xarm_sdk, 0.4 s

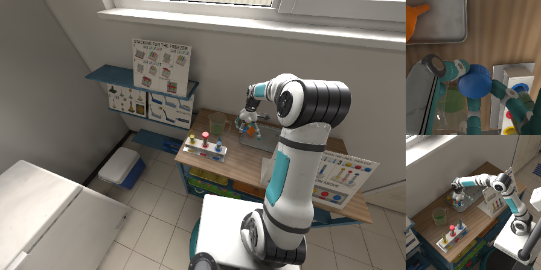R 604 33 172, -8 -1 -100, -42 91 2, 35, tips 0 -21 147, 109 -35 132, 15 23 146, -16 24 146, -43 -14 147. Base. Camera 17 200 819, 60 10 -79, 16 -99 0
arm.set_servo_cartesian([603.5, 32.8, 172.4, 178.7, -4.7, -155.2])
arm.set_gripper_position(190)
arm.move_thumb(0.0, -21.0, 147.2)
arm.move_index(108.7, -35.2, 131.7)
arm.move_middle(15.2, 23.1, 145.8)
arm.move_ring(-15.8, 23.7, 146.5)
arm.move_little(-43.1, -13.8, 146.7)
base.move(0.0, 0.0, 0.0)

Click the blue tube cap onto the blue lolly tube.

arm.set_servo_cartesian([535.3, 123.2, 207.1, 179.2, -2.3, -144.2])
arm.set_gripper_position(108)
arm.move_thumb(0.0, 2.2, 134.1)
arm.move_index(109.1, -35.6, 131.3)
arm.move_middle(5.4, 7.0, 136.7)
arm.move_ring(-5.7, 6.5, 136.9)
arm.move_little(-43.9, -14.1, 147.4)
base.move(0.0, -0.1, 0.0)
